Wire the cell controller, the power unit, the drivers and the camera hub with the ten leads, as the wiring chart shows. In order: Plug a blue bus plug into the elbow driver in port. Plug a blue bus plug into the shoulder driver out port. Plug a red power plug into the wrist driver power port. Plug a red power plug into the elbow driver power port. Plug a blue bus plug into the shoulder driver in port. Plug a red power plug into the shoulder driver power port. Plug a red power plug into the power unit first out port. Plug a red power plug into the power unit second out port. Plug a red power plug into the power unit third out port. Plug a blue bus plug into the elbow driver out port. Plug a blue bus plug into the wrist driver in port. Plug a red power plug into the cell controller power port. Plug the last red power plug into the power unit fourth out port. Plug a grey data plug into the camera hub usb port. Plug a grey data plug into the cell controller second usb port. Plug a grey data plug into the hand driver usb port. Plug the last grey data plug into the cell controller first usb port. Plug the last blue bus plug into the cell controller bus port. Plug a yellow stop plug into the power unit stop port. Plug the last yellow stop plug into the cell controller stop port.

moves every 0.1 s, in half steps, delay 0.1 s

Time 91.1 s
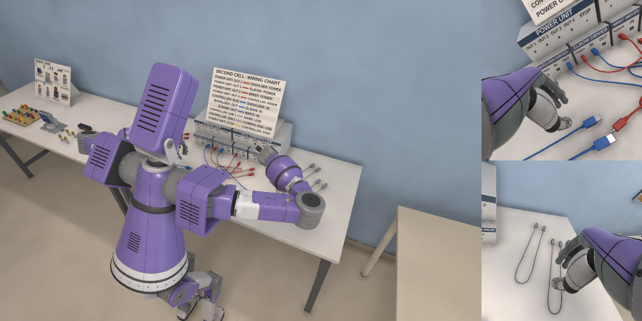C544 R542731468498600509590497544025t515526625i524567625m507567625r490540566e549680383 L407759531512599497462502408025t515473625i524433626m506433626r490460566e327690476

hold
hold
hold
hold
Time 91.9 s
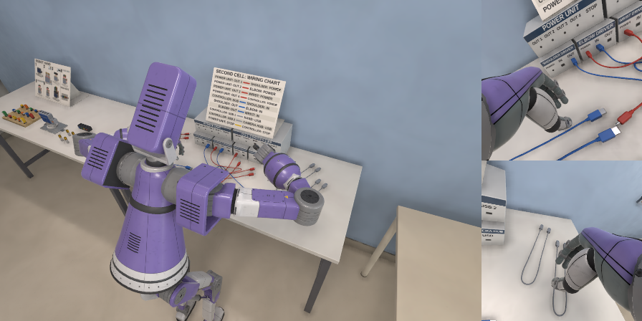C544 R541731469498600510589497545025t515526625i524567625m507567625r490540566e549680383 L407759530511599497463502407025t515473625i524433626m506433626r490460566e327692476

L538548479
L531558483502500501500
L522564487
L514558492
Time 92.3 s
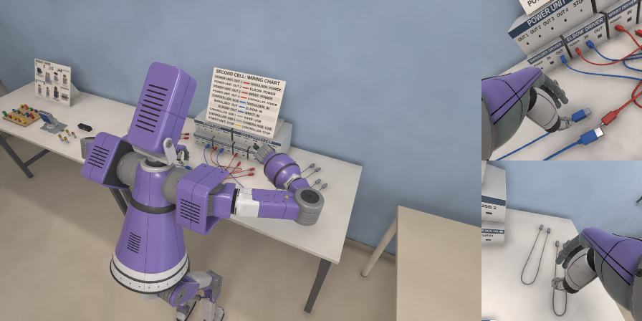C544 R541731469498600510589498545025t515526625i524567625m507567625r490540566e549680383 L414769526511599498462502407025t515473625i524433626m506433626r490460566e333701478

L508536495
hold
L500502500
hold
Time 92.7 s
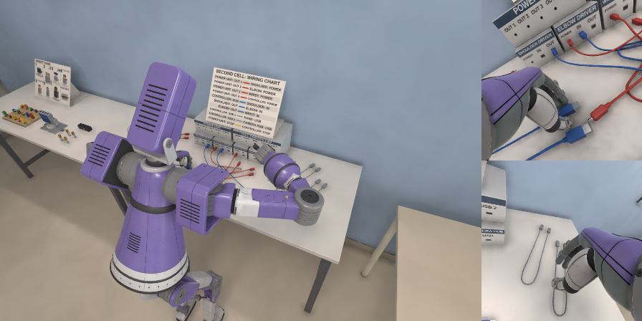C544 R541731468498600510589497545025t515526625i524567625m507567625r490540566e549680383 L416776525511599498463502407025t515473625i524433626m506433625r490460566e334704477

hold
Lt500494500i500506500m500505500
Lm500510500
Li500506500m500505500
Lt500494500i500506500m500505500
Lt501495498i499503499m500501499
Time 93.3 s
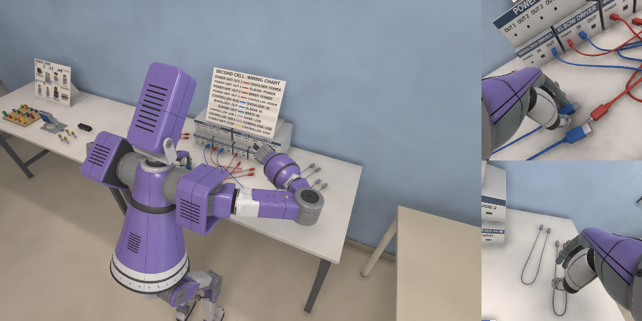C544 R541731469498600510589498545025t515526625i524567625m507567625r490540566e549680383 L416776525511599498463502407014t515468625i524439626m506440625r490460566e334704477

Lt501487496i499506498m500505498r500500498
Lt502480492i498509496m500509495r500500497
Lt502479492i498510496m500510496
Lr500500497
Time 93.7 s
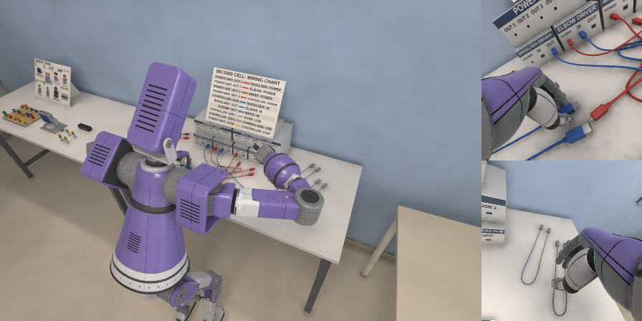C544 R541731469498600510589498545025t515526625i524567625m507567625r490540566e549680383 L415776525511599498463502407010t515466624i524441625m506441625r490460564e334704477

L500494500500498500500i498511496m499511496r500500497
L497486501500496500500
L495472504500486500500r500500497
L493462508500474500500
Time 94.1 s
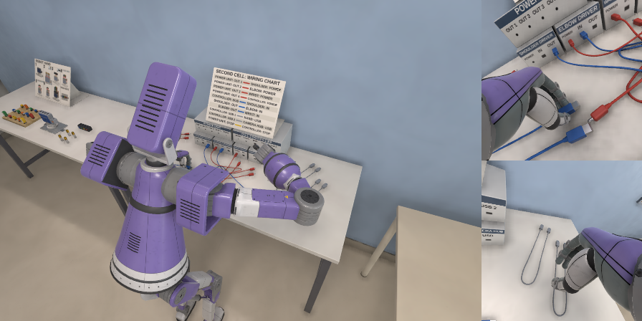C544 R541731469498600510589498545025t515526625i524567625m507567625r490540566e549680383 L415774525511599498465502406010t515466624i524441625m506441625r490460561e334703477

L491458511500466500500t502479492r500499497
L490462513500464500500
L490468513500462500500e512500512
L491472515500462500500r500499499
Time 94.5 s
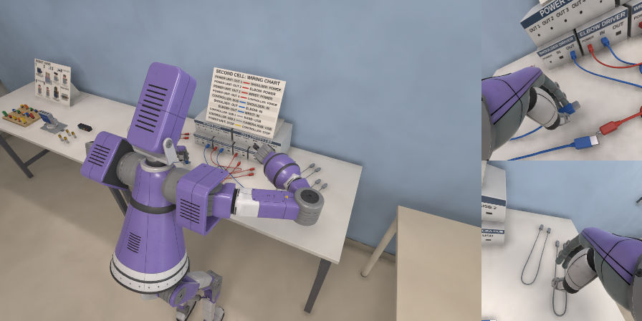C544 R541731469498600510589497545025t515526625i524567625m507567625r490540566e549680383 L413765528511599501489502401010t515466624i524441625m506441625r490459557e335703478

L490476517499462502500
L490480517499464502500
L490484517500464500500r500499499
L489486519500462500500
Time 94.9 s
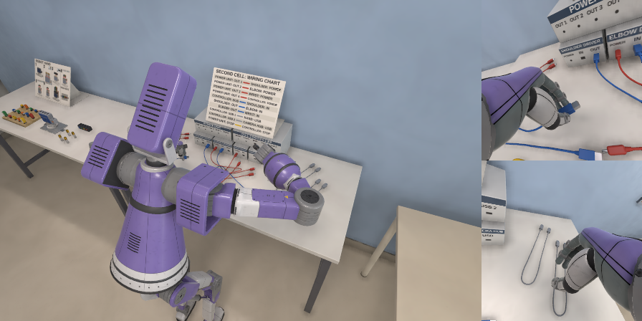C544 R541731469498600510589497545025t515526625i524567625m507567625r490540566e549680383 L411761531511599504517502401010t515466624i524441625m506441625r490458557e339705481

L490490517500462500500
L492492514500464500500
L493496512499464502500
L494498510499462502500
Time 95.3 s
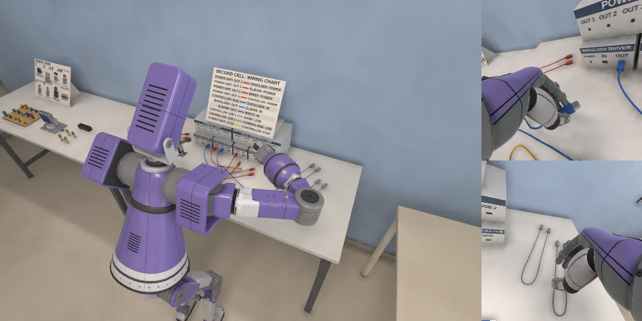C544 R541731469498600510589497545025t515526625i524567625m507567625r490540566e549680383 L409758535510599506543501410010t515466624i524441625m506441625r490457556e345709483

L495500509500466500500e531510511
L497502505502474501500
L499504502502484501500
hold
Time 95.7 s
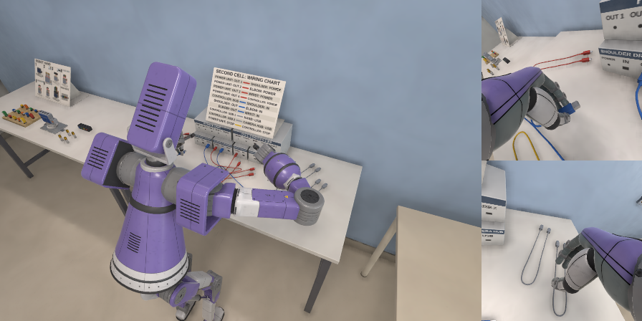C544 R541731469498600510589497545025t515526625i524567625m507567625r490540566e549679383 L408759537508599508562502422010t515466624i524441625m506441625r490457556e350711484

hold
hold
B503498500
B511491499
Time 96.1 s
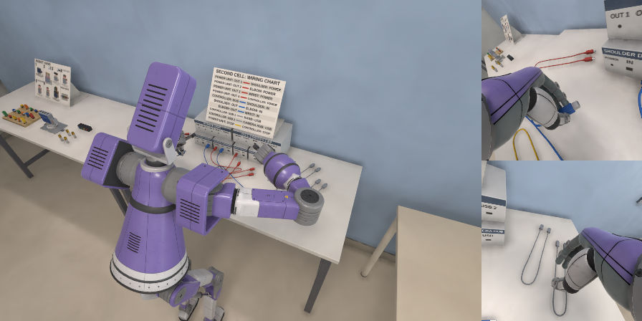C544 R541731469498600510589497545025t515526625i524567625m507567625r490540566e550680383 L408759537508599509563502422010t515466624i524441625m506441625r490457556e350711485

B521482499
B528476498
B530474498
L502500501i499510496m499511494 B526478499
